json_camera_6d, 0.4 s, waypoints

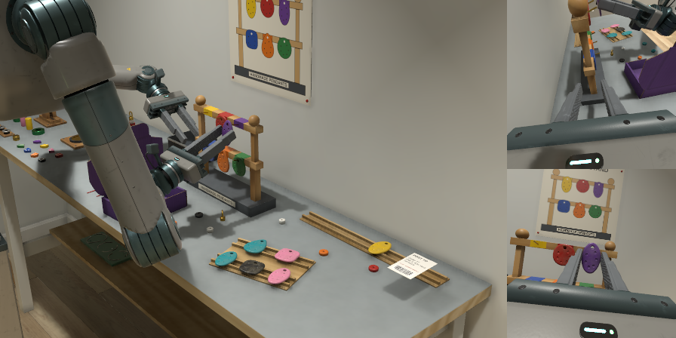R -75 -92 1744, 71 -57 41, 64 29 -71, 41. L -186 -96 1990, 57 71 -41, -76 27 -59, 42. Base. Camera 826, -2 -92 -40
{"right": {"position": [-0.075, -0.092, 1.744], "rotation": [-0.281, -0.768, -0.575, 0.644, 0.294, -0.707], "gripper": 0.041}, "left": {"position": [-0.186, -0.096, 1.990], "rotation": [0.307, -0.649, -0.696, -0.765, 0.267, -0.586], "gripper": 0.042}, "base": [0.000, 0.000, 0.000]}

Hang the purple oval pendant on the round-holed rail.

{"right": {"position": [-0.073, -0.091, 1.745], "rotation": [-0.283, -0.769, -0.574, 0.643, 0.292, -0.708], "gripper": 0.035}, "left": {"position": [-0.186, -0.096, 1.990], "rotation": [0.307, -0.649, -0.696, -0.765, 0.267, -0.586], "gripper": 0.042}, "base": [0.000, 0.000, 0.000]}
